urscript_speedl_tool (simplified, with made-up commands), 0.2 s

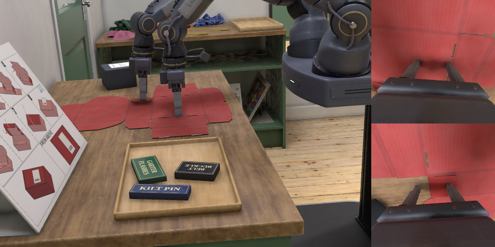R -162 384 1501, -9 100 -1, 4 0 -100, 70. L -47 392 1330, 0 100 0, 5 0 -100, 70. Base. Camera 407, -2 31 95, 100 6 0

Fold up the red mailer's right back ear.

right: speedl(in_tool([-0.007, 0.011, -0.068, 0.00, 0.00, 0.00]), a=5)
right: rq_move(93)
left: speedl(in_tool([0.000, 0.000, 0.000, 0.00, 0.00, 0.00]), a=5)
left: rq_move(93)
set_base([0.000, 0.000, 0.00])
